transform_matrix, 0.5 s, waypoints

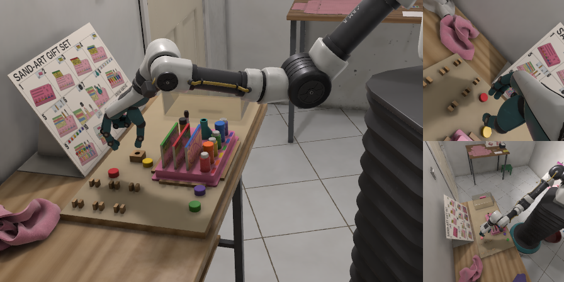R 604 -355 952, -1 0 -100, 95 -31 -1, 36, tips 15 21 124, 23 72 125, 6 73 125, -10 40 66, -22 39 60. Base. Camera 664 750 1541, -20 -85 -48, -97 26 -5
matrix: 0.310 0.951 -0.011 0.604 0.951 -0.310 0.001 -0.355 -0.002 -0.011 -1.000 0.952; gripper: 0.036; thumb: 0.015 0.021 0.124; index: 0.023 0.072 0.125; middle: 0.006 0.073 0.125; ring: -0.010 0.040 0.066; little: -0.022 0.039 0.060
base: 0.000 0.000 0.000

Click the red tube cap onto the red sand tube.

matrix: 0.174 0.985 0.003 0.643 0.985 -0.174 -0.002 -0.376 -0.001 0.003 -1.000 0.918; thumb: 0.015 0.022 0.124; middle: 0.006 0.072 0.125; little: -0.021 0.040 0.060
